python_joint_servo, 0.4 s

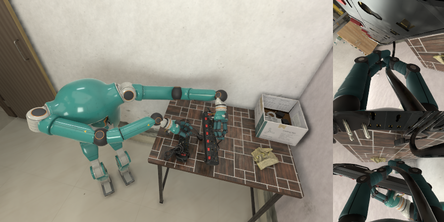R joints 114 -20 -59 46 35 -45 -54, 444 472 132, 40 74 -54, -88 48 1, 3, tips 0 0 142, 12 7 147, -12 33 147. L joints 43 79 20 63 103 -79 -103, 593 568 188, 66 -43 -61, 12 87 -48, 0, tips 0 -3 139, 12 -4 144, -12 -2 143. Torso joints 355. Camera 977 -9 972, -63 37 -68, 51 86 0
right.servo_j([1.995, -0.346, -1.031, 0.811, 0.613, -0.788, -0.939])
right.gripper.move(0.003)
right.move_thumb(0.000, 0.000, 0.142)
right.move_index(0.012, 0.007, 0.147)
right.move_middle(-0.012, 0.033, 0.147)
left.servo_j([0.756, 1.374, 0.352, 1.106, 1.790, -1.372, -1.790])
left.gripper.move(0.000)
left.move_thumb(0.000, -0.003, 0.139)
left.move_index(0.012, -0.004, 0.144)
left.move_middle(-0.012, -0.002, 0.143)
torso.move(0.355)

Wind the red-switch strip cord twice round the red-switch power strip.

right.servo_j([1.970, -0.356, -1.048, 0.804, 0.593, -0.769, -0.932])
right.gripper.move(0.000)
right.move_thumb(0.000, 0.012, 0.135)
right.move_index(0.012, -0.009, 0.139)
right.move_middle(-0.012, 0.032, 0.146)
left.servo_j([0.764, 1.354, 0.325, 1.058, 1.769, -1.376, -1.853])
left.move_thumb(0.000, -0.017, 0.131)
left.move_index(0.012, 0.011, 0.136)
left.move_middle(-0.012, 0.011, 0.137)
